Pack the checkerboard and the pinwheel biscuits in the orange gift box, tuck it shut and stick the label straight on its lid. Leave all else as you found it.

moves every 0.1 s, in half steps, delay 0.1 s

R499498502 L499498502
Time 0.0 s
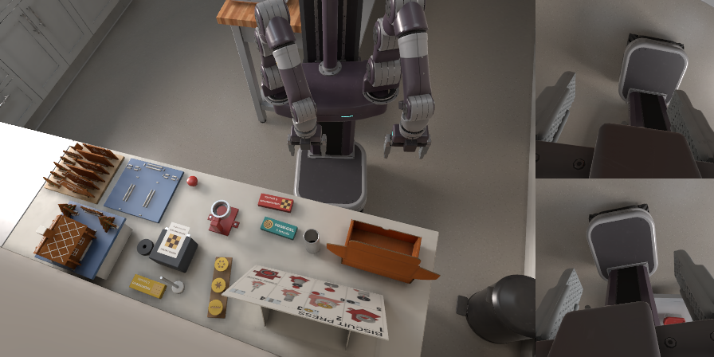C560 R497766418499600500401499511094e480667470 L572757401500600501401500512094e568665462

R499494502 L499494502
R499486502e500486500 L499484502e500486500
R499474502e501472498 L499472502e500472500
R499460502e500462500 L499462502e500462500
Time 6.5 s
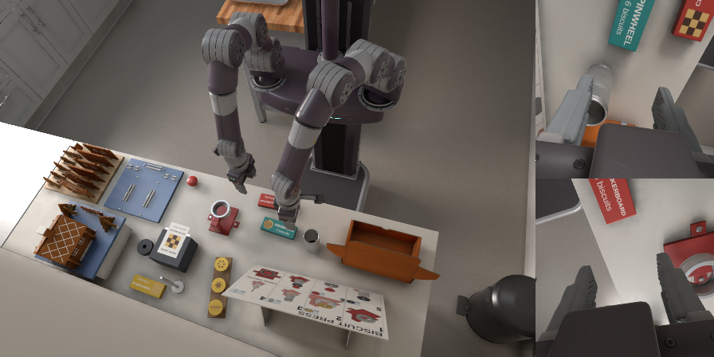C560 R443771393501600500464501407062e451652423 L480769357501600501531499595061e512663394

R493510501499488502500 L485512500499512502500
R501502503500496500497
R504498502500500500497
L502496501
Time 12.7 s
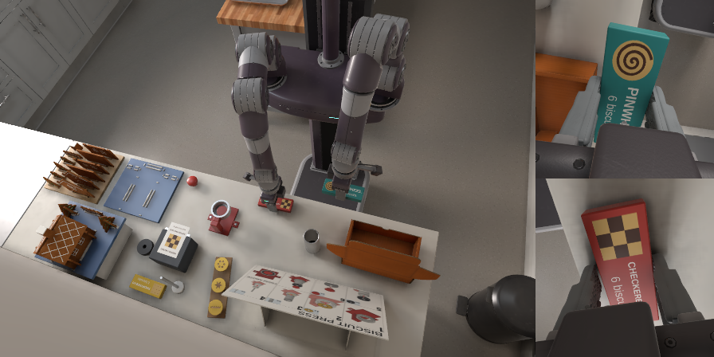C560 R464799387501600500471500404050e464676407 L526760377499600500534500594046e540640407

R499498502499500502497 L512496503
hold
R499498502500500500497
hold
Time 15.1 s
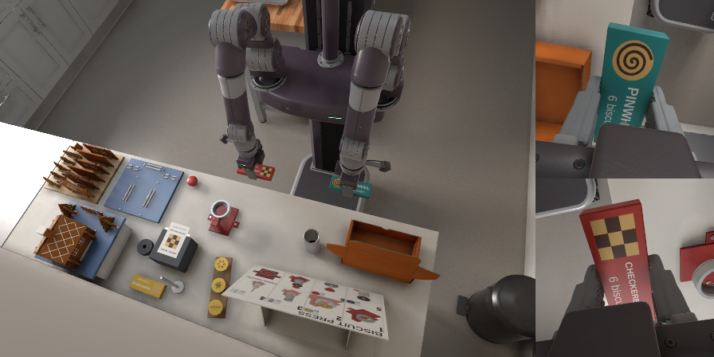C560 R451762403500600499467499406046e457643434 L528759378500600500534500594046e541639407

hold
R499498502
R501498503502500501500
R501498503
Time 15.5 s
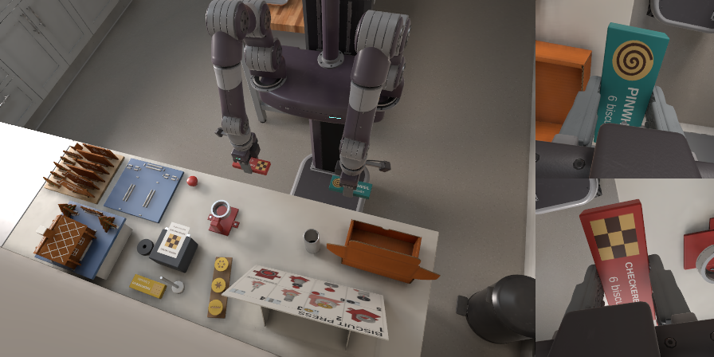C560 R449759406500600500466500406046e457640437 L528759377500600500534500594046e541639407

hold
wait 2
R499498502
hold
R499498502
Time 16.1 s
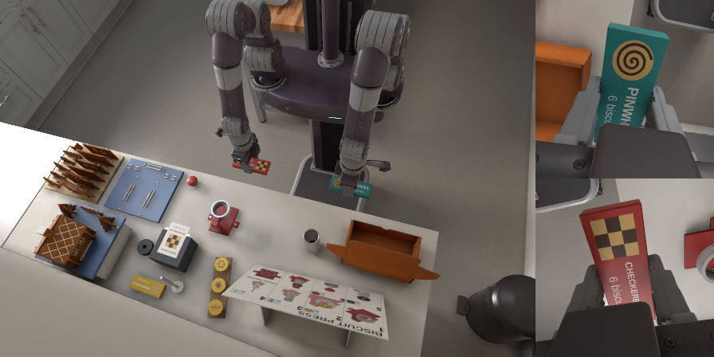C560 R448759406500600500466500406046e457641437 L528759377500600500534500594046e541639407

hold
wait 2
B500506500
B500517500
R504498500500500500500 B499529499
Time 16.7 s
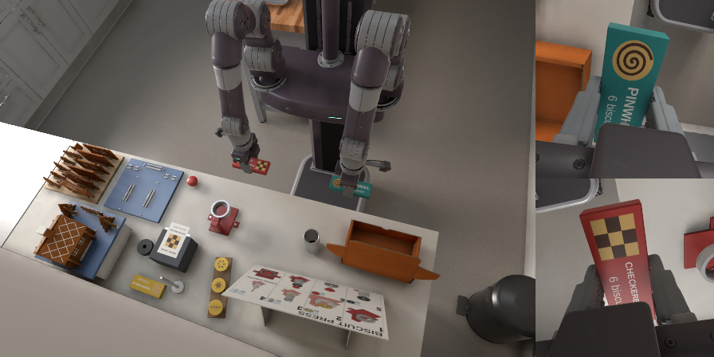C560 R449760406500600500466500406046e460641436 L529759377500600500534500594046e544639406

B499540499
R512496499 B498549499
B498556499
B498560499
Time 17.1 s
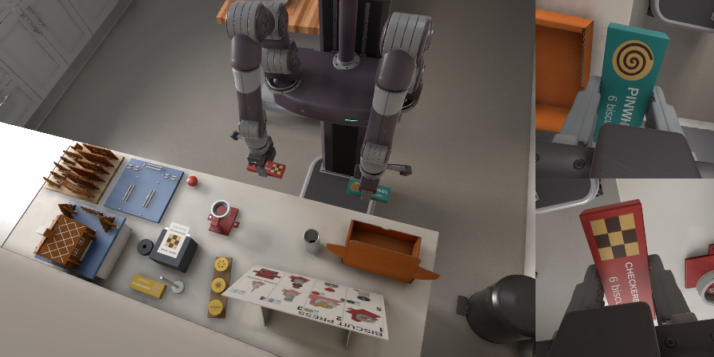C560 R464759401500600500466500406046e473641432 L544759372500600500534500594046e558639402

B498563498
B498564498
B498563499
B499559499
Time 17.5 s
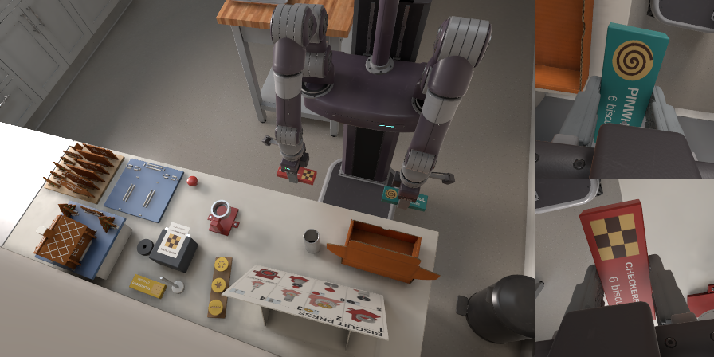C560 R490759393500600500466500406046e499641423 L570759364500600500534500594046e583639393

B499552499
L497498503 B499543499
B499534499
B499523499
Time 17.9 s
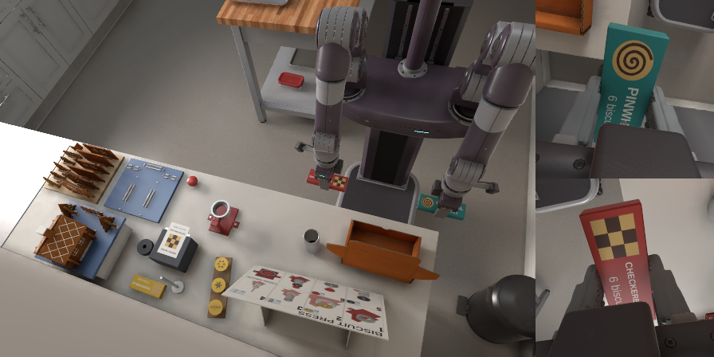C560 R513759385500600500465500406046e521641416 L593760355499600500535500594046e605639386

B499511500
hold
hold
hold
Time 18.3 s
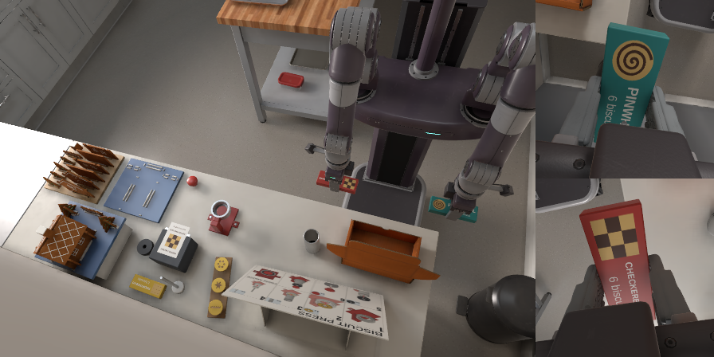C560 R518759383500600500465500406046e526641414 L598759354500600500535500594046e611639384

hold
hold
hold
hold
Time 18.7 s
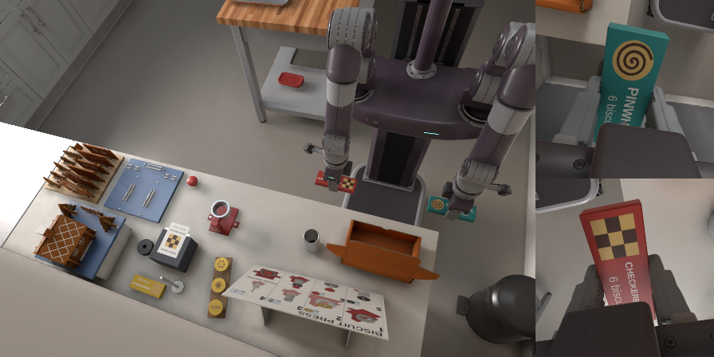C560 R518759383500600500465500406046e526641414 L598759354500600500535500594046e611639384

hold
R513506482
R528512458
R545520437
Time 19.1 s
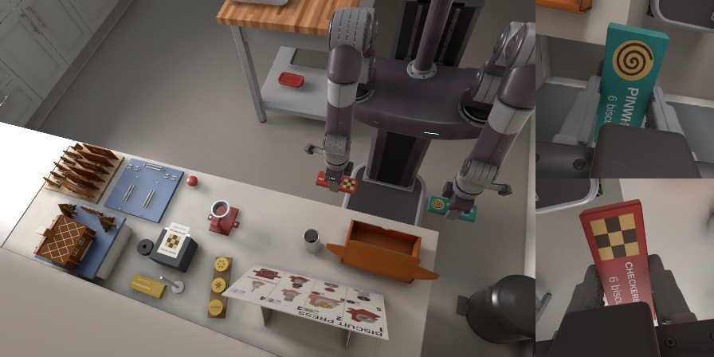C560 R519760382500600500465500406046e527641413 L597759354500600500535500594046e611639384

R554526421
R559528415498498499500
R559528415
R560528413
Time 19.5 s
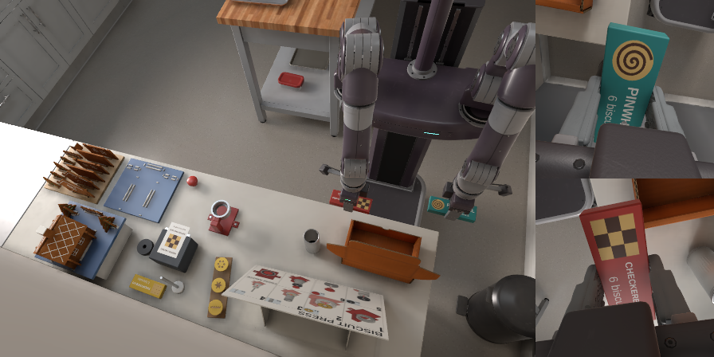C560 R531766363500600501466500406046e535652398 L598759354500600500535500594046e611639384

R558528412
R557530414
R555534419
R543550436498498499500
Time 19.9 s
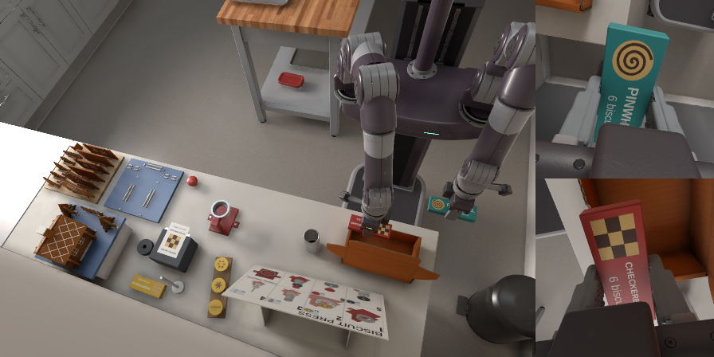C560 R542772346499600501466500406046e540661389 L598759354500600500535500594046e611639384

R529568456
R515582478
R504584495
R501568503
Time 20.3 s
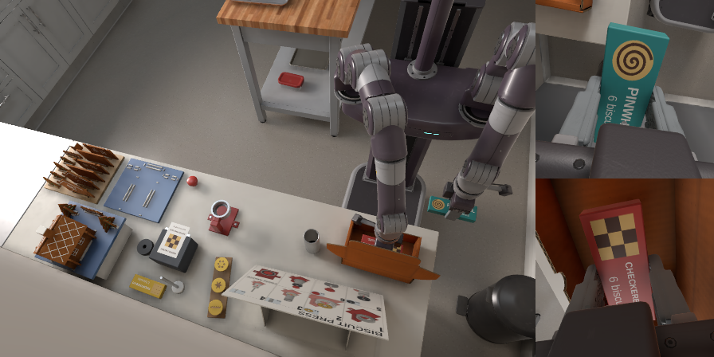C560 R549787336499600501467501406046e544677381 L598759354500600500535500594046e611639384

R501550503498500499516
R499526502
R499508502
hold
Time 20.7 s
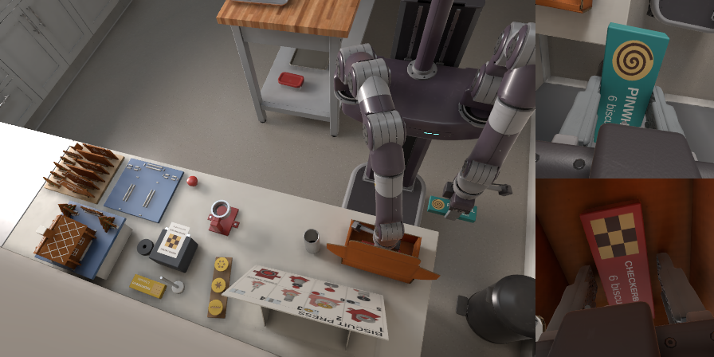C560 R549798336500600501467500406062e545686378 L598759354500600500535500594046e611639384

R498494504
R497474505
R497448505 L497500501
R497418507 L480504495
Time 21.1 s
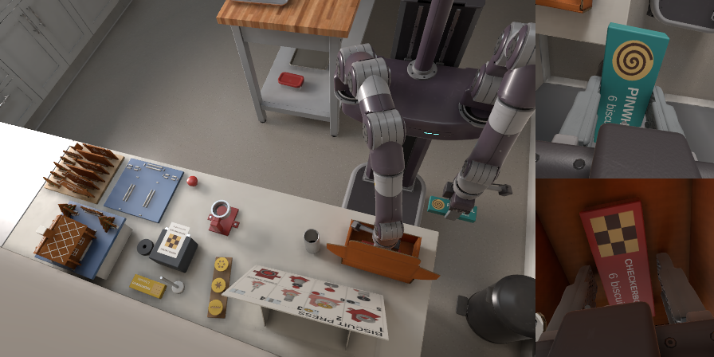C560 R549795336500600500467500406062e544681380 L598760354500600500535500594046e610640384

R491400509498502499497 L457512489
R474410514489508499500 L434520481
R455432517480514500497 L418526473
R441456517474518499500 L410530470500498500500
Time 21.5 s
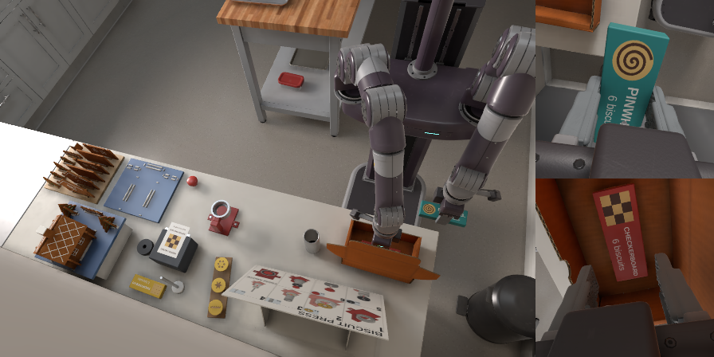C560 R545776338500600494463494407056e541664388 L587763350500600500535499594046e602645379

R435472516472520498497 L410530470
R434478518471522500500 L412528471
R434478518471522502497 L410528470
R436478519471522502500 L412530471
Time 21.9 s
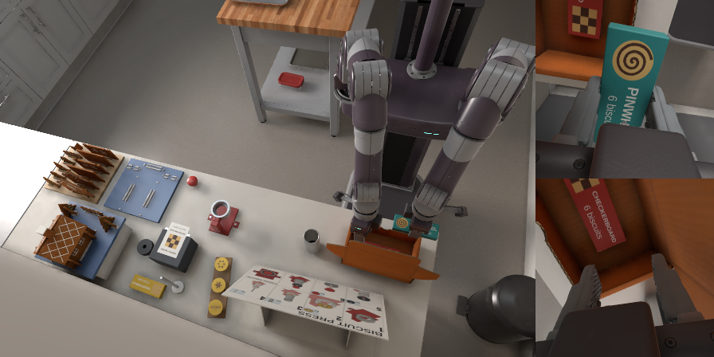C560 R531770341499596472449475417050e533656396 L568770343501600501534499594046e589656374

R434480518470522504497 L415532470498498504500
R432480519470522504500 L429544476
R429478520472522504497 L447558482
R432478519471522506500 L470570488
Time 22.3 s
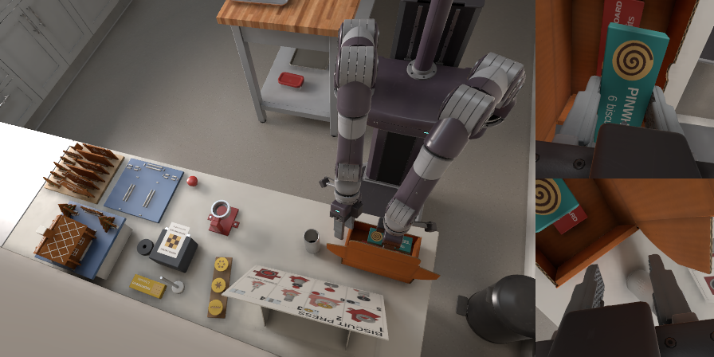C560 R517766345491587452437457435044e527653402 L551780337501600501533499594046e580669369

R434478520471522506497 L489572495
R434476518472520504500 L498560499
R439478514473516501500 L502542501497500501516
R461486499484500491500 L502522501
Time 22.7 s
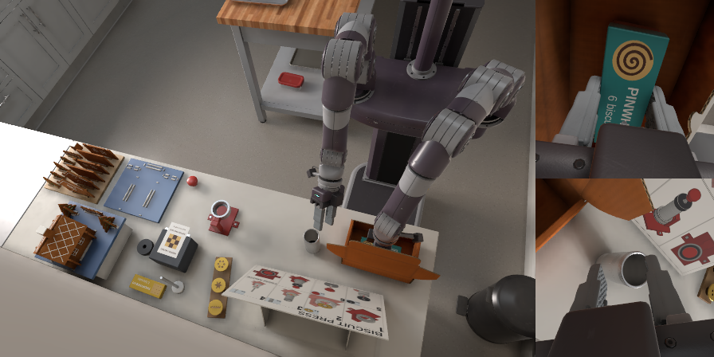C560 R504762348481576438431445453041e522653406 L548793336500600501533499594046e577679367

R484492486498482481500 L502500501
R498496481506474477500 L505462503
R504498482509470476500 L509428504
R508498484509470476500 L513412506
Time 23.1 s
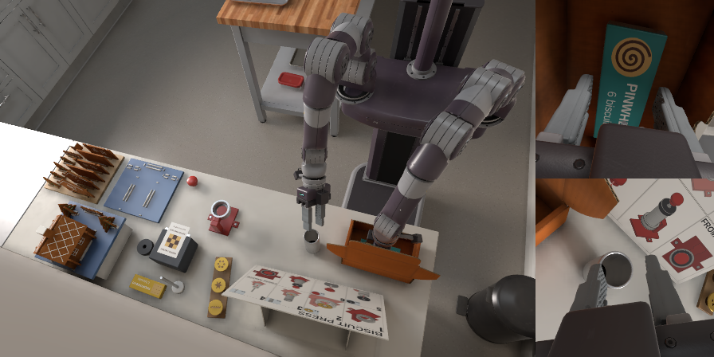C560 R498760345499575434429453448041e510653407 L549791336500600499533501594062e578674368

R507498485510470478500 L513416506
R507498485510470478500 L507446503
R509498484509470476500 L504480502
R509498486509472476500
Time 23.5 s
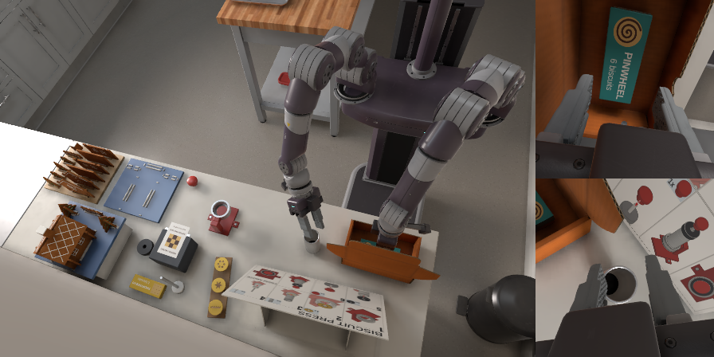C560 R499760342526578442436469430041e502656403 L550777337500600499533501594062e581665371

R506496487511472476500
R506496487511470476500
R507496490508472477500
R506496496504484486500
